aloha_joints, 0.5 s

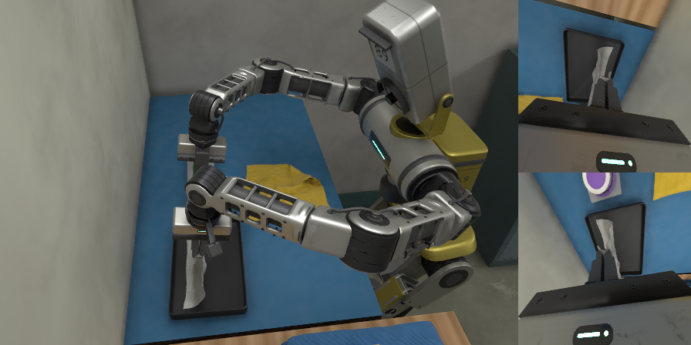R joints 102 17 -84 70 -87 92 -31, 548 -55 981, 17 9 -98, -98 9 -16, 2. L joints 116 28 -110 70 -66 80 -58, 568 163 980, 15 -12 -98, 98 -9 16, 2. Torso joints 308. Base. Camera 555 768 1724, -14 -74 -66, -98 19 0
[2.018, 0.497, -1.927, 1.216, -1.156, 1.397, -1.017, 0.02, 1.774, 0.299, -1.472, 1.229, -1.523, 1.612, -0.543, 0.02, 0.308, 0.000, 0.000, 0.000]

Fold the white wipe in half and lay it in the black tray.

[2.010, 0.636, -1.961, 1.517, -1.155, 1.382, -0.876, 0.03, 1.709, 0.396, -1.500, 1.511, -1.449, 1.591, -0.351, 0.03, 0.307, 0.000, 0.000, 0.000]
